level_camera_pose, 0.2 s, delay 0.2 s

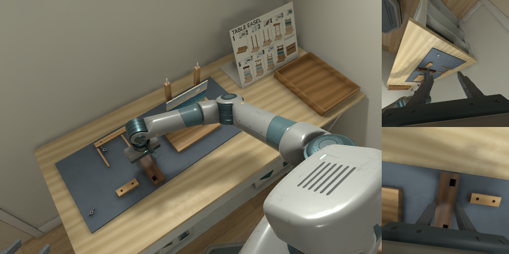R -187 1035 518, 0 100 0, -80 0 -60, 53. L -455 825 155, 13 62 77, -99 1 16, 77. Base. Camera 1061, -1 82 57, 100 1 0
R453759380500600500420500440053 L386706289513562577401501516077 B500500500

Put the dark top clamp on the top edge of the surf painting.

R453758380500600500420500440043 L387706290513562577402498518037
